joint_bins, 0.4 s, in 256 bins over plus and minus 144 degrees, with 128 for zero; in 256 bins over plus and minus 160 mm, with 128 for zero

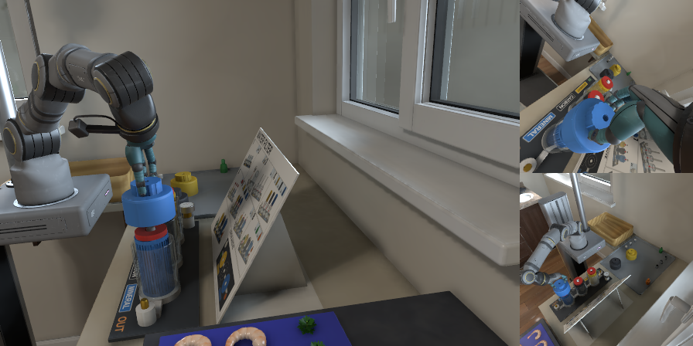R joints 47 51 -15 46 33 115 -144, 364 -325 236, 0 1 -100, 1 100 1, 46, tips 13 10 105, 18 69 106, 3 69 105. Torso joints 562. Base. Camera 484 -1009 449, 12 95 -29, 99 -14 -5

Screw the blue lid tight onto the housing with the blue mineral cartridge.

128 128 128 128 128 128 127 99 128 128 128 128 128 128 128 128 128 128 128 128 128
